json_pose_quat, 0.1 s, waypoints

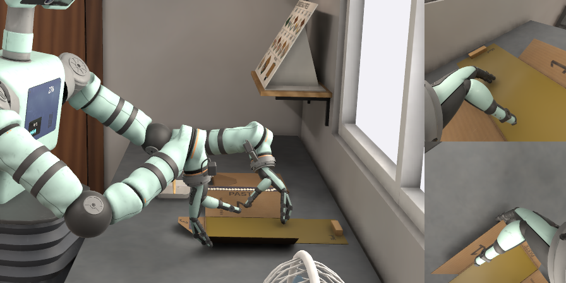R 538 -28 64, 75 23 -62, -60 -18 -78, 81, tips 13 -10 103, 18 89 104, 3 90 105. L 614 191 33, -28 -52 -81, -96 10 27, 81, tips 13 11 103, 17 -87 105, 3 -90 105. Base. Camera 751 -1492 606, -16 96 -23, 99 17 3
{"right": {"position": [0.538, -0.028, 0.064], "rotation": [0.350, -0.725, 0.535, -0.256], "gripper": 0.081, "thumb": [0.013, -0.010, 0.103], "index": [0.018, 0.089, 0.104], "middle": [0.003, 0.090, 0.105]}, "left": {"position": [0.614, 0.191, 0.033], "rotation": [0.296, 0.664, -0.681, 0.091], "gripper": 0.081, "thumb": [0.013, 0.011, 0.103], "index": [0.017, -0.087, 0.105], "middle": [0.003, -0.090, 0.105]}, "base": [0.000, 0.000, 0.000]}

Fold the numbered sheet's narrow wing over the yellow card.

{"right": {"position": [0.547, 0.009, 0.096], "rotation": [0.326, -0.747, 0.531, -0.232]}, "left": {"position": [0.614, 0.191, 0.030], "rotation": [0.299, 0.665, -0.679, 0.088], "index": [0.017, -0.088, 0.105], "middle": [0.001, -0.090, 0.105]}}
